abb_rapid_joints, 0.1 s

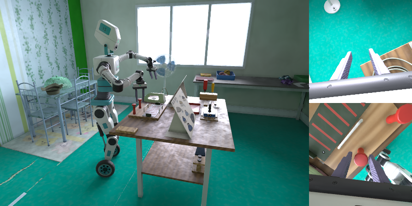R joints 55 54 -58 122 -106 102 134, 379 -234 108, 0 0 -100, -96 -29 0, 51. L joints 112 55 -116 100 -105 84 100, 530 401 196, 24 37 -90, 82 -57 -1, 52. Torso joints 388. Base. Camera 479 -2008 679, 2 95 -32, 100 -2 0
T_ROB_R: MoveAbsJ [55.4,53.7,-58.4,121.5,-105.6,102.1,134.0], vmax, fine, tool0;
T_ROB_R: g_MoveTo 50.9;
T_ROB_L: MoveAbsJ [112.0,55.1,-116.5,100.2,-105.3,84.5,100.0], vmax, fine, tool0;
T_ROB_L: g_MoveTo 51.8;
Set_torso [388.2];
Set_base [0.0,0.0,0.0];

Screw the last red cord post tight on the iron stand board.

T_ROB_R: MoveAbsJ [56.8,54.1,-60.2,121.5,-105.0,101.3,108.1], vmax, fine, tool0;
Set_base [0.0,0.1,0.0];
